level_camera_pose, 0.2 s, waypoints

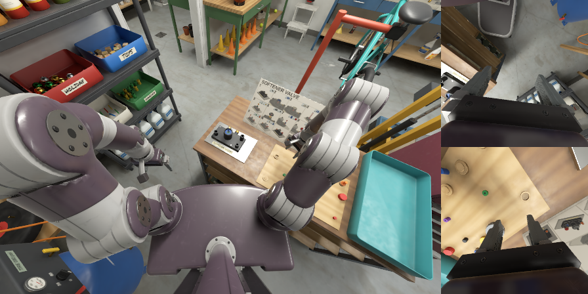R 395 735 372, -2 100 0, -45 -1 89, 52. L -257 580 221, 0 100 0, -100 0 -3, 94. Base. Camera 860, 0 88 48, 100 0 0
R599684343498600500455499589052 L436645305500600500400500497094 B500500500

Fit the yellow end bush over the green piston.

R634694328499600500475500597052
